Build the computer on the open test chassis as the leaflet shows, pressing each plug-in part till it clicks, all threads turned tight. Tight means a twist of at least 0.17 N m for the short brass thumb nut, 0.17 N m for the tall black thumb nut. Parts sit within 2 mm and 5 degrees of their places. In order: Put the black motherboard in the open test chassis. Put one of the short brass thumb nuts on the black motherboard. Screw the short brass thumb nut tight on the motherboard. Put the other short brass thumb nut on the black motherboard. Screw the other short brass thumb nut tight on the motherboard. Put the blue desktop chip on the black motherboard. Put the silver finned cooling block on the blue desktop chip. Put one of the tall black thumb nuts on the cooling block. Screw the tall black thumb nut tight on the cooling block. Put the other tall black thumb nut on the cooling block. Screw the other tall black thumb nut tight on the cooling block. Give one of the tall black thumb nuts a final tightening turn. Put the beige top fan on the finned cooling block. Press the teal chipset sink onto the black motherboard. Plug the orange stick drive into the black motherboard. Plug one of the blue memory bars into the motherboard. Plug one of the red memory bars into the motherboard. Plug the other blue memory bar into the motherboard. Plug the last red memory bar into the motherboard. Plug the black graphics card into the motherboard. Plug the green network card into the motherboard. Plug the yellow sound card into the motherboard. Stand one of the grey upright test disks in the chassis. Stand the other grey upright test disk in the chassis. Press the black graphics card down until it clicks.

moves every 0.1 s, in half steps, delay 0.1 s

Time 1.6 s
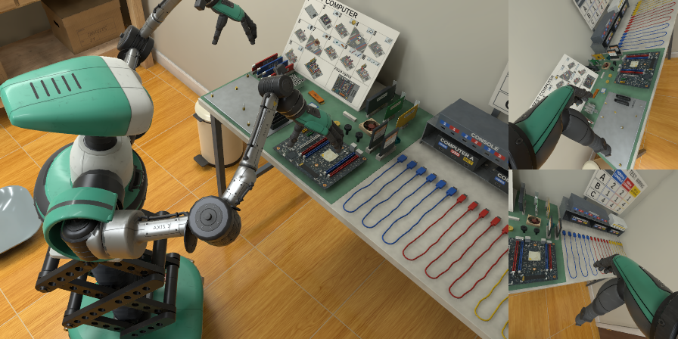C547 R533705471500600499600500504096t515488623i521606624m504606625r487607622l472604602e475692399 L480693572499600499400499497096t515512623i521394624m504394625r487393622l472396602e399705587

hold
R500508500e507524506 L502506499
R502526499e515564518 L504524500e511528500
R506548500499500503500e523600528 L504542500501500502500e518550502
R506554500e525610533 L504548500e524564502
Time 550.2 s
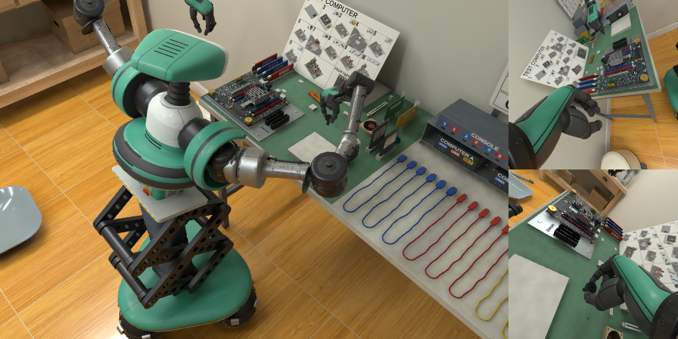C547 R552752552501600499436502577003t515533623i516558624m507544566r490542559l478541554e545719460 L448728646501600499406501534013t515467625i524439626m507439626r490459566l479461559e363683605

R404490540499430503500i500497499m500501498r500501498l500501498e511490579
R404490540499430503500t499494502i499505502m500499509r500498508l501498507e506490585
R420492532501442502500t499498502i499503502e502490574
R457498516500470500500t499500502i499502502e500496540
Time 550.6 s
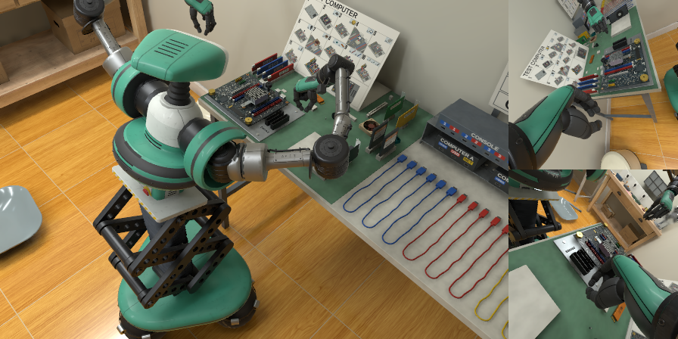C547 R532750561501600499407502537000t516535623i516557624m507543569r490540562l479540556e547717476 L448728646501600499406501534013t515467625i524439626m507439626r490459566l479461559e363683605

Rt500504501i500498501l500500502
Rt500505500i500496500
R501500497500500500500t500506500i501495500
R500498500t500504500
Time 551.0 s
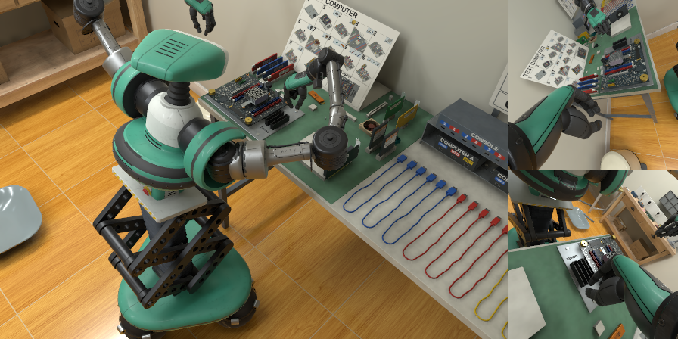C547 R529750562502600499405502530000t515538625i516555626m507543574r490540566l479539560e547716477 L448728646501600499406501534013t515467625i524439626m507439626r490459566l479461559e363683605

R498494501t500493500i499507500
R500484500t500486500i499514500
R506472500504504499500t500482500i499518500
R516464503509510496500i499513500
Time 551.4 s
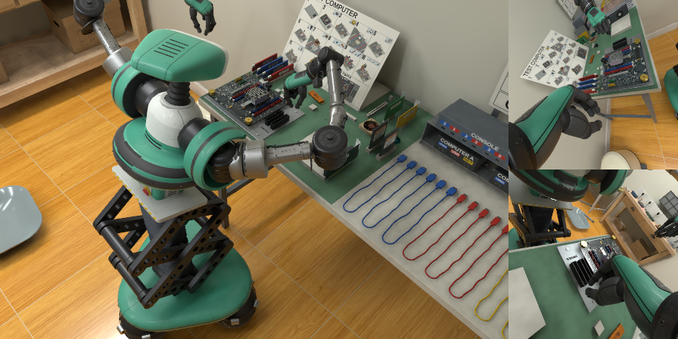C547 R530747562502600499405502530011t515528625i516566626m507543574r490540566l479539560e546716477 L448728646501600499406501534013t515467625i524439626m507439626r490459566l479461559e363683605

R534474504518522491500
R553498506529536485500
R571516507536546482500
R578524509539550479500e491514418
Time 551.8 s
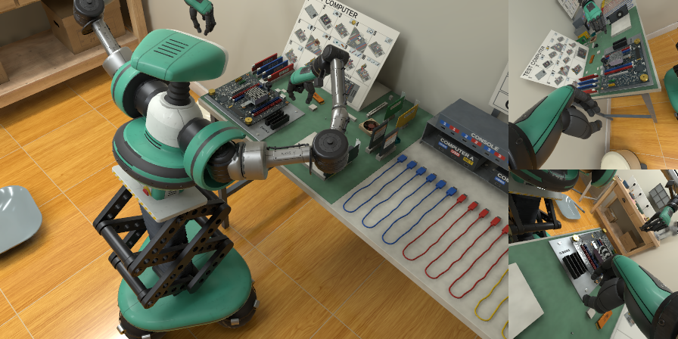C547 R540746564513598515414503551022t515521625i515572626m507543574r490540566l479539560e546717467 L448728646501600499406501534013t515467625i524439626m507439626r490459566l479461559e363683605

R581526512539552473500
R580526515537552469500
R576526514535550468500
R570524514530548467500
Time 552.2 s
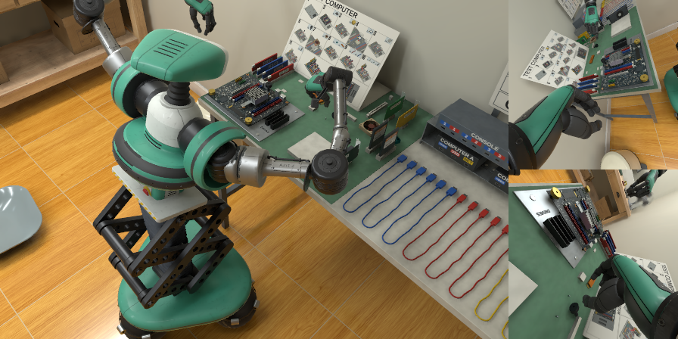C547 R555750567536589529435502576022t515521625i515572626m507543574r490540566l479539560e543720454 L448728646501600499406501534013t515467625i524439626m507439626r490459566l479461559e363683605

R554530512524538474500
R533542507517522483500
R516546503509510490500
R506536500
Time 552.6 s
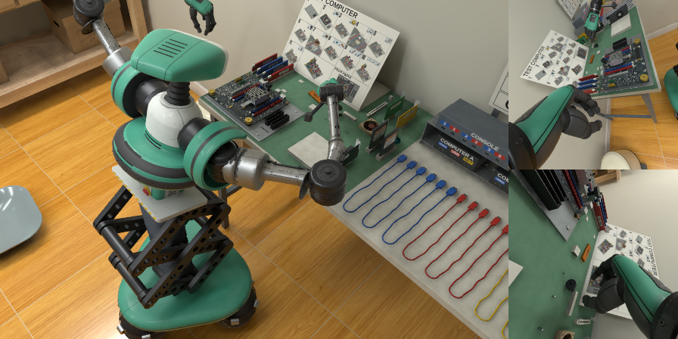C547 R566757569556577531454498589022t515521625i515572626m507543574r490540566l479539560e542723450 L448728646501600499406501534013t515467625i524439626m507439626r490459566l479461559e363683605

R500520500
hold
hold
hold
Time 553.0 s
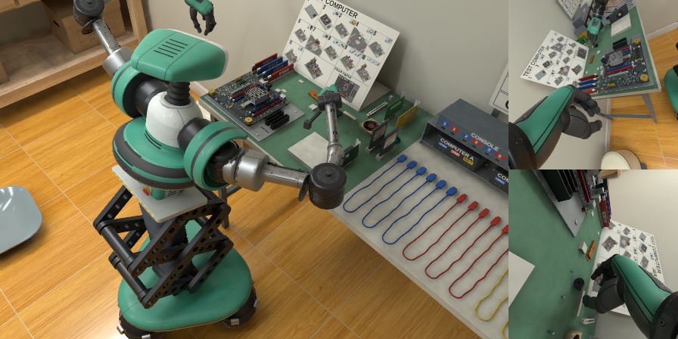C547 R566761569557576531455498589022t515521625i515572626m507543574r490540566l479539560e542724450 L448728646501600499406501534013t515467625i524439626m507439626r490459566l479461559e363683605

hold
R498504501
R497510499
R496518500
R497522499498502501500
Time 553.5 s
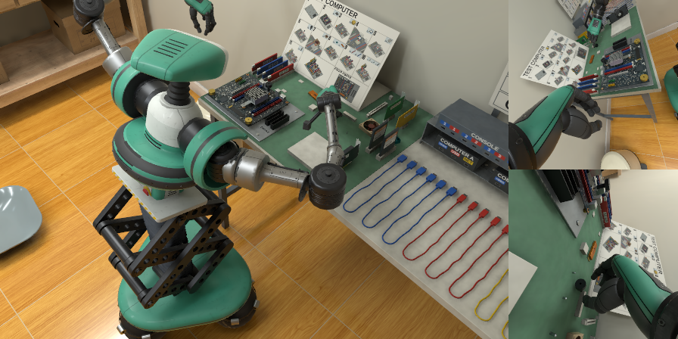C547 R566763569557576531455498589022t515521625i515572626m507543574r490540566l479539560e542724450 L448728646501600499406501534013t515467625i524439626m507439626r490459566l479461559e363683605

R497522499
R497520499
R497516499
R500512500
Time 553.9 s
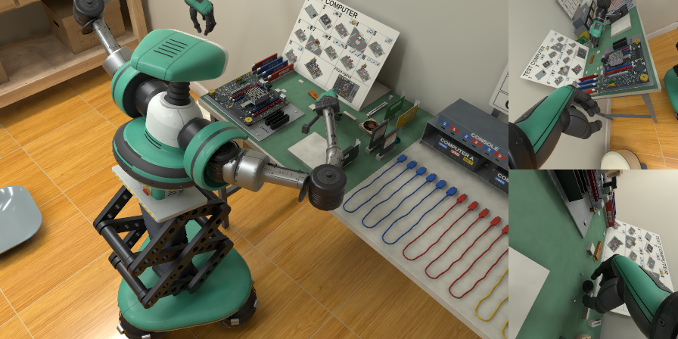C547 R565767569557576530456498590022t515521625i515572626m507543574r490540566l479539560e542725450 L448728646501600499406501534013t515467625i524439626m507439626r490459566l479461559e363683605

R500506500
R500502500
hold
Rt500505500i500496500
Rt500507500i500494500
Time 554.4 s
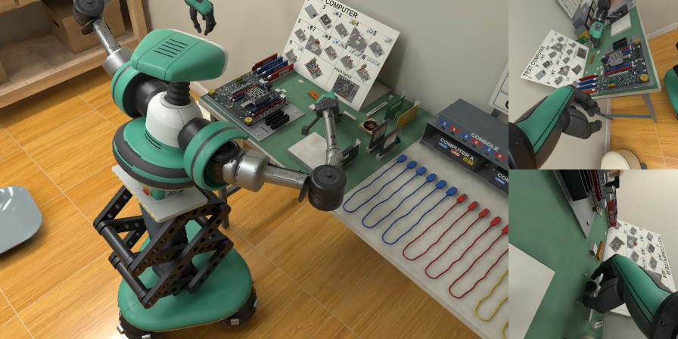C547 R565768569557576530456498590021t515522625i515572626m507543574r490540566l479539560e543726450 L448728646501600499406501534013t515467625i524439626m507439626r490459566l479461559e363683605

Rt500507500i500494500
Rt500506500i500494500
Rt500505500i500494500
Rt500505500i501493500
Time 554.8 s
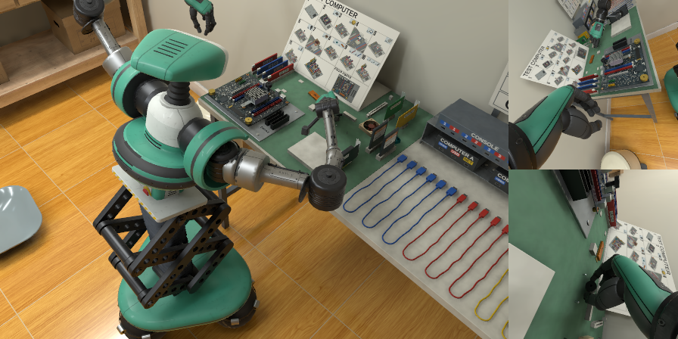C547 R565768569557576530456498590010t515529625i515566626m507543574r490540566l479539560e542726450 L448728646501600499406501534013t515467625i524439626m507439626r490459566l479461559e363683605

Rt500503499i501496499
Rt500507497i501492497m500500499r500501499l500500499
Rt501511496i502489496m500500497r500500497l500500497
Ri501490497l501500497
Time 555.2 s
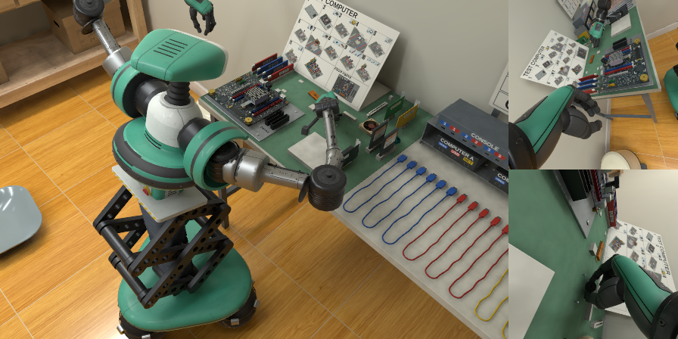C547 R565768569557576530456498590009t515530624i515563626m507543573r490540565l479539559e542726450 L448728646501600499406501534013t515467625i524439626m507439626r490459566l479461559e363683605

Rm500500497r500500497
Rm500500497r500500497l501501498
Rm500500497r500500497l500500498
hold
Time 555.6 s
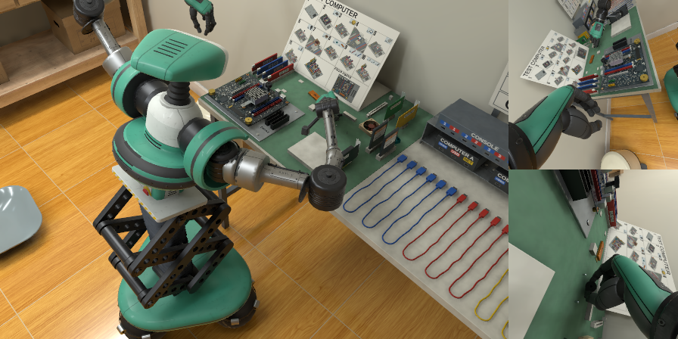C547 R565768569557576530456498590008t515531624i515563625m507543569r490540561l479540555e542726450 L448728646501600499406501534013t515467625i524439626m507439626r490459566l479461559e363683605

Rm500500497r500500497l500500498
R500498500t501511497i502489497m500500497l500501498
R500490500t501512497m500500497r500501497l500501498e500490500
R499478498501500502500m500500497l500501498
R499466496494500513500m500501498
